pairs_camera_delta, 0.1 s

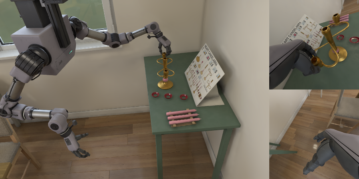R -276 319 1197, 55 27 79, 10 92 -38, 96, tips 15 -12 123, 26 105 124, 5 106 125, -16 106 122, -40 102 103. L 235 -282 1636, 9 78 62, -75 -36 55, 35, tips 15 -21 124, 23 -71 126, 5 -70 125, -12 -43 56, -28 -40 51. Base. Camera 1033, -10 -78 -62

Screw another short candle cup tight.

R: position x=+0 y=+0 z=+0 thumb thumb_x=+0 thumb_y=+0 thumb_z=+0 index index_x=+0 index_y=+0 index_z=+0 ring ring_x=+0 ring_y=+0 ring_z=+0 | L: position x=+0 y=+1 z=+0 rotation rx=-2.5 ry=-19.0 rz=-15.7 grip=+8 thumb thumb_x=+0 thumb_y=+3 thumb_z=+0 index index_x=+1 index_y=-6 index_z=-1 middle middle_x=+0 middle_y=-5 middle_z=+0 ring ring_x=+0 ring_y=+2 ring_z=+5 little little_x=+0 little_y=+1 little_z=+3 | base forward=+0 left=+0 turn_left=+0.0
